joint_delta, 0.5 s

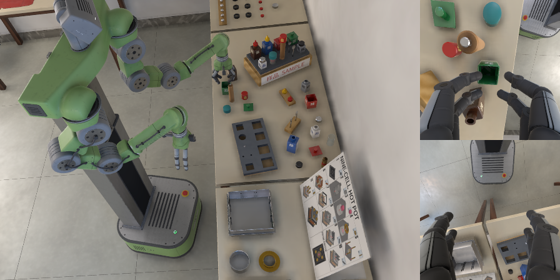R joints -34 -56 91 77 121 146 66, 316 -36 209, 0 0 -100, 0 100 0, 126, tips 18 -74 147, 18 74 147, -18 74 147, -18 -74 147. L joints 46 -7 51 55 44 -125 11, 378 510 97, -1 -1 -100, -97 -23 1, 38, tips 18 32 146, 18 -22 143, -18 -22 143, -18 22 143. Torso joints 806. Base. Camera 757 -884 1612, -20 54 -82, 97 20 -11

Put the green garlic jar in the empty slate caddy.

R500501501498499501500500 L497521469492481533455524t500506501i500483503m500483503r500517503
